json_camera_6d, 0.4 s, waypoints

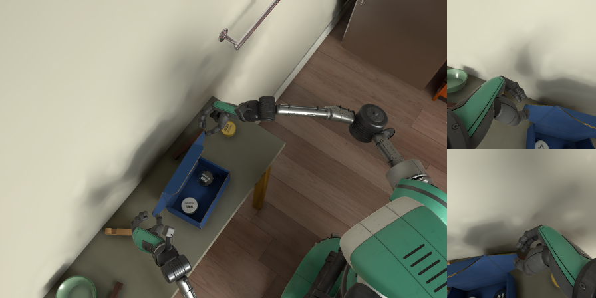R -56 -68 1420, -60 66 44, -58 -75 33, 20, tips 15 29 124, 24 65 125, 6 64 125, -10 40 66, -21 39 60. L -215 202 1311, 6 -47 88, 100 4 -5, 21, tips 15 -29 124, 23 -65 125, 6 -65 125, -10 -40 66, -22 -39 59. Base. Camera 1456, -3 -38 -92
{"right": {"position": [-0.056, -0.068, 1.420], "rotation": [-0.550, 0.057, -0.833, -0.577, -0.748, 0.329], "gripper": 0.020, "thumb": [0.015, 0.029, 0.124], "index": [0.024, 0.065, 0.125], "middle": [0.006, 0.064, 0.125], "ring": [-0.010, 0.040, 0.066], "little": [-0.021, 0.039, 0.060]}, "left": {"position": [-0.215, 0.202, 1.311], "rotation": [0.010, -0.881, -0.473, 0.998, 0.038, -0.051], "gripper": 0.021, "thumb": [0.015, -0.029, 0.124], "index": [0.023, -0.065, 0.125], "middle": [0.006, -0.065, 0.125], "ring": [-0.010, -0.040, 0.066], "little": [-0.022, -0.039, 0.059]}, "base": [0.000, 0.000, 0.000]}

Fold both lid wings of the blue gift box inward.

{"right": {"position": [-0.068, -0.044, 1.419], "rotation": [-0.555, 0.062, -0.830, -0.574, -0.750, 0.328], "gripper": 0.010, "thumb": [0.015, 0.035, 0.124], "index": [0.024, 0.060, 0.125], "middle": [0.006, 0.058, 0.125], "ring": [-0.010, 0.040, 0.066], "little": [-0.021, 0.039, 0.059]}, "left": {"position": [-0.203, 0.184, 1.326], "rotation": [0.018, -0.882, -0.472, 0.998, 0.046, -0.048], "gripper": 0.011, "thumb": [0.015, -0.034, 0.124], "index": [0.023, -0.060, 0.125], "middle": [0.006, -0.060, 0.125], "ring": [-0.010, -0.040, 0.065], "little": [-0.021, -0.039, 0.059]}, "base": [0.000, 0.000, 0.000]}
